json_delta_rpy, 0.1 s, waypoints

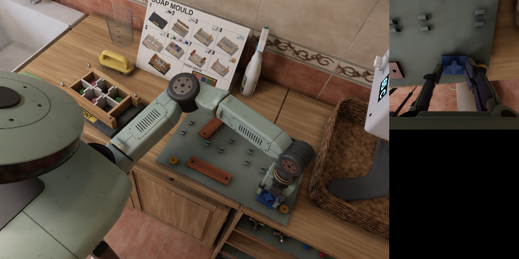R 534 -419 38, 0 0 -100, 4 -100 0, 48. Base. Camera 71 -371 911, 50 27 -82, 56 -82 7

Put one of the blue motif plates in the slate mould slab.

{"arm": {"position": {"x": 0.1, "y": -0.1, "z": 0.3}, "rotation": {"roll": -0.2, "pitch": -0.1, "yaw": -0.3}, "grip": 0.07}}
